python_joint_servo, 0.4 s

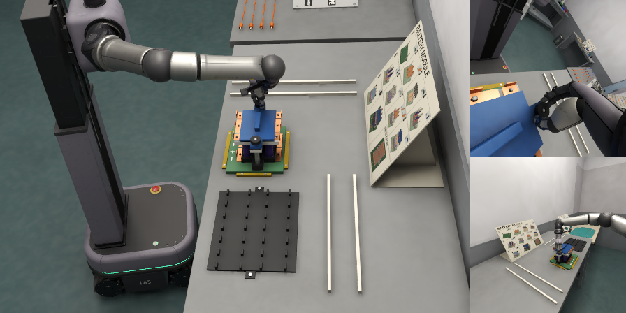R joints 115 53 49 63 -31 -88 -106, 503 -292 119, 0 0 -100, -24 97 0, 25, tips 12 20 104, 20 57 105, 5 58 106, -9 34 56. Torso joints 758. Base. Camera 407 -1789 1263, 0 74 -67, 99 -9 -9
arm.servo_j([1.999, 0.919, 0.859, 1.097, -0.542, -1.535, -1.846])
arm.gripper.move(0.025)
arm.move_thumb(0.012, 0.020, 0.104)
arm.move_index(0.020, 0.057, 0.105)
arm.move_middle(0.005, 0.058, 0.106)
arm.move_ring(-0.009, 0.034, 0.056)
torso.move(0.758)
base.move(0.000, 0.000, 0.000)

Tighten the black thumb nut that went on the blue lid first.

arm.servo_j([2.152, 1.120, 0.802, 1.385, -0.651, -1.178, -1.335])
arm.gripper.move(0.008)
arm.move_thumb(0.014, 0.037, 0.099)
arm.move_index(0.019, 0.050, 0.103)
arm.move_middle(0.005, 0.050, 0.102)
arm.move_ring(-0.009, 0.034, 0.054)
